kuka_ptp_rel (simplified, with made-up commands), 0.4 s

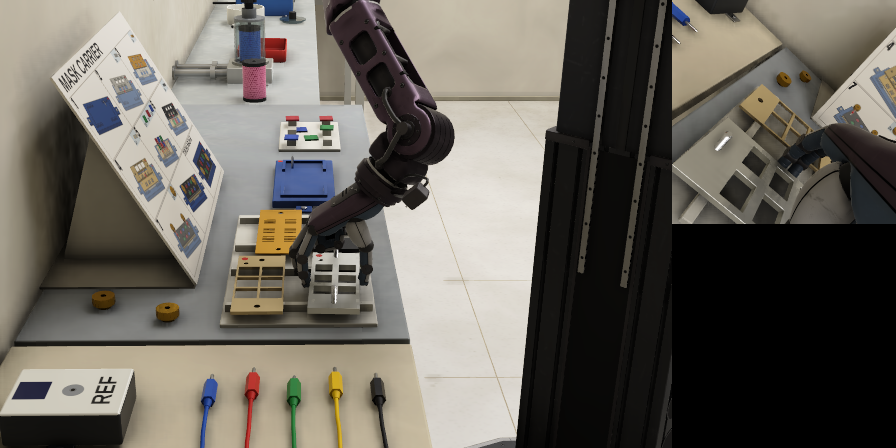R joints 71 11 -124 77 46 -76 139, 503 -74 27, 0 0 -100, 67 -74 0, 54, tips 13 5 104, 20 72 105, 5 72 105, -8 33 51, -18 33 45. Torso joints 833. Base. Camera 1250 627 522, -67 -63 -38, -69 73 1

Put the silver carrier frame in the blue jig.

PTP_REL {A1 3.30, A2 2.53, A3 0.32, A4 6.64, A5 0.80, A6 -2.76, A7 1.18}
GRIP(39.6)
SET_ring({ring_x 0.1, ring_y -0.1, ring_z -1.1})
SET_little({little_x -0.4, little_y 0.1, little_z -1.1})
